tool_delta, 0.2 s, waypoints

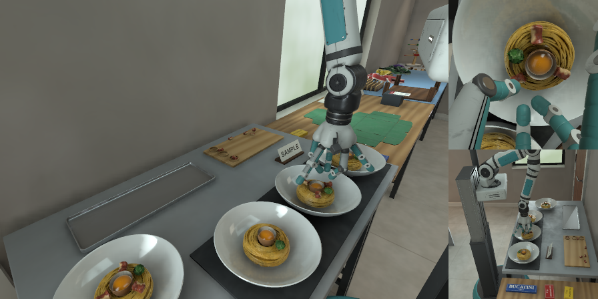R 283 371 563, 0 100 0, -24 0 97, 21, tips 0 -19 147, 109 -36 133, 11 15 147, -10 15 147, -109 -35 133. Base. Camera 456, -1 46 89, 100 3 0

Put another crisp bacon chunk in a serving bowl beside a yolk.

R505545474500500500500t500501500i503499497m500500500r500500500l497499497 B500500500
